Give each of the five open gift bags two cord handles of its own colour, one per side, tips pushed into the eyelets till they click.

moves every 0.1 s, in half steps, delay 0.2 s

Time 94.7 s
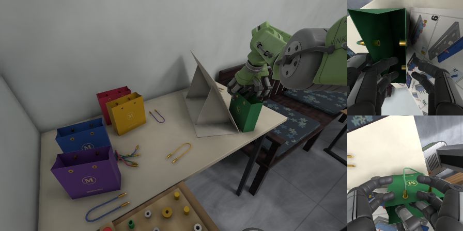C536 R590596418504598483520482404044t518470631i518530630m482530630r482470630e613539356 L571593414495594534401500484029t519523647i518477646m482477647r482523647e560523318

R506484502 L499480497
R512468503498500503500 L499460497
R511468498483496513500 L496438495500494500500
R509474494467494522500 L488420493497486501500
R506460499476494523500 L465412492493464500500
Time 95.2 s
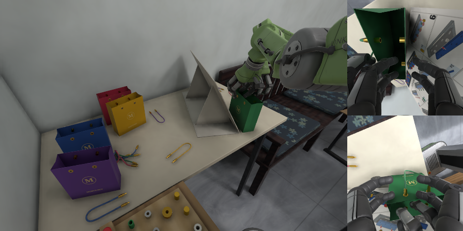C536 R591593419503598482520482404044t518470631i518530630m482530630r482470630e613537357 L571589415495594534401500484030t519523647i518477646m482477647r482523647e559523317

R503444507497498517500e511458512 L439410488488440500500e497478517
R486452510523502501500e499484476 L425408481487428499500
R465468514544506487500 L420410477485424498500
R459482512544508483500 L417414471486422496500
R466490509535508486500 L414418464488422493500
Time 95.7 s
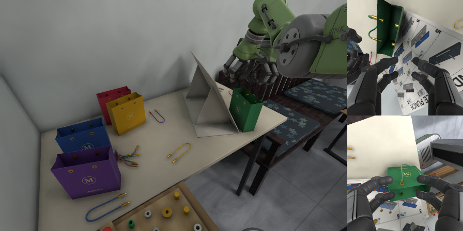C536 R591583421490596474526478406044t518470631i518530630m482530630r482470630e615529361 L559567412484596523415499448030t519523647i518477646m482477646r482523647e558518321

R482496505520504491500 L411426458491424492500
R494500501 L408436454492426490500
L407460448496424488500
L406486447499422487500
L408526451500422488500
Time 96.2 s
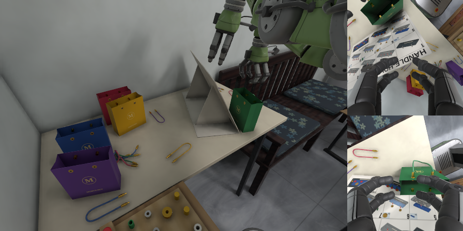C536 R584580424500600500520500402044t518470631i518530630m482530630r482470630e612535354 L536547402483599502468496405030t519523647i518477646m482477646r482523647e548506326

L412558459503422488500
Re498502503 L423584468505430489500e455538474
L435592475507438493500e464538470
Re499498502 L452582482508450495500
R502498497 L466566486507464497500
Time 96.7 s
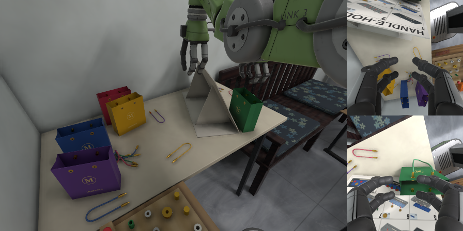C536 R584580424500600500520500402044t518470631i518530630m482530630r482470630e612535354 L513556392496600496536498407030t519523647i518477646m482477646r482523647e533512321

R501496498502500501500 L483534494506480499500
L494512494
hold
hold
hold
